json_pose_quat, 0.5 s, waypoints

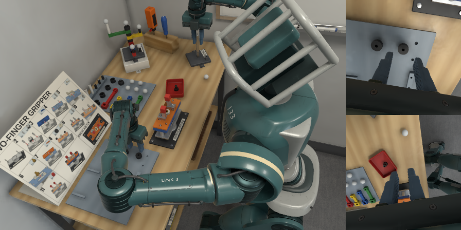R 353 -363 257, 1 0 -100, -100 0 -1, 18. L 461 100 83, 1 1 -100, -100 8 -1, 38. Base. Camera 37 580 931, 30 -59 -75, -93 -35 -10
{"right": {"position": [0.353, -0.363, 0.257], "rotation": [0.004, -0.708, 0.706, -0.001], "gripper": 0.018}, "left": {"position": [0.461, 0.100, 0.083], "rotation": [0.006, -0.677, 0.736, 0.001], "gripper": 0.038}, "base": [0.000, 0.000, 0.000]}

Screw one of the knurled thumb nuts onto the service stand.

{"left": {"position": [0.462, 0.101, 0.030], "rotation": [0.007, -0.677, 0.736, 0.001]}}
